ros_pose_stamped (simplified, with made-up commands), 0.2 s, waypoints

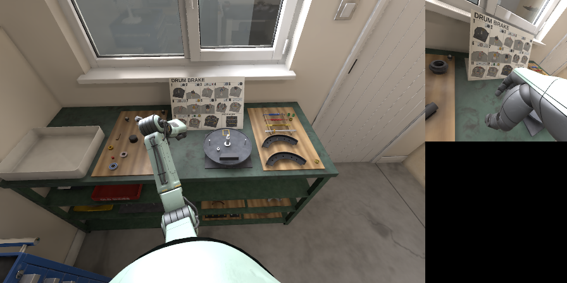R 755 15 116, 20 13 -97, 61 -79 2, 34, tips 20 20 148, 20 93 150, 8 52 90, -14 48 80. Base. Head -14 48. Camera 107 -19 778, 65 -16 -74, -25 -97 0
pose: {position: {x: 0.7554, y: 0.0147, z: 0.1164}, orientation: {x: -0.940, y: -0.320, z: -0.113, w: 0.028}}
gripper: {position: 0.0336}
thumb: {thumb_x: 0.0197, thumb_y: 0.0198, thumb_z: 0.1484}
index: {index_x: 0.0196, index_y: 0.0928, index_z: 0.1497}
middle: {middle_x: 0.0078, middle_y: 0.0523, middle_z: 0.0900}
ring: {ring_x: -0.0135, ring_y: 0.0482, ring_z: 0.0799}
base: {forward: 0.0000, left: 0.0000, turn_left: 0.000}
head: {pan: -0.248, tilt: 0.834}

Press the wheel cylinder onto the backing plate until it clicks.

pose: {position: {x: 0.7811, y: 0.0665, z: 0.0964}, orientation: {x: -0.951, y: -0.278, z: -0.130, w: 0.023}}
gripper: {position: 0.0338}
thumb: {thumb_x: 0.0197, thumb_y: 0.0193, thumb_z: 0.1485}
index: {index_x: 0.0200, index_y: 0.0933, index_z: 0.1500}
middle: {middle_x: 0.0076, middle_y: 0.0525, middle_z: 0.0897}
ring: {ring_x: -0.0135, ring_y: 0.0481, ring_z: 0.0793}
